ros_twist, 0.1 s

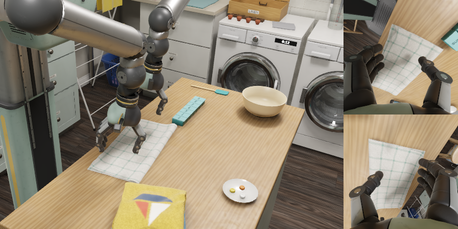R 416 -159 81, -14 -4 -99, -90 -41 14, 77, tips 0 -49 145, 23 46 147, 0 45 146, -23 46 146. L 368 73 80, -13 -5 -99, 87 48 -14, 77, tips 0 49 145, 23 -46 147, 0 -46 147, -23 -45 147. Base. Camera 915 -909 708, -36 79 -50, 89 44 6

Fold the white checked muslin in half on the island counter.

right_twist: {linear: {x: 0.053, y: 0.050, z: 0.026}, angular: {x: 0.09, y: -0.10, z: 0.69}}
right_gripper: {position: 0.074}
right_thumb: {thumb_x: 0.000, thumb_y: 0.000, thumb_z: 0.000}
right_index: {index_x: 0.000, index_y: 0.000, index_z: 0.000}
right_middle: {middle_x: 0.000, middle_y: 0.000, middle_z: 0.000}
right_ring: {ring_x: 0.000, ring_y: 0.000, ring_z: 0.000}
left_twist: {linear: {x: -0.033, y: -0.054, z: 0.033}, angular: {x: 0.06, y: -0.10, z: 0.67}}
left_gripper: {position: 0.072}
left_thumb: {thumb_x: 0.000, thumb_y: -0.010, thumb_z: 0.000}
left_index: {index_x: 0.000, index_y: 0.013, index_z: 0.000}
left_middle: {middle_x: 0.000, middle_y: 0.000, middle_z: 0.000}
left_ring: {ring_x: 0.000, ring_y: 0.009, ring_z: 0.000}
cmd_vel: {linear: {x: 0.000, y: 0.000}, angular: {z: 0.00}}
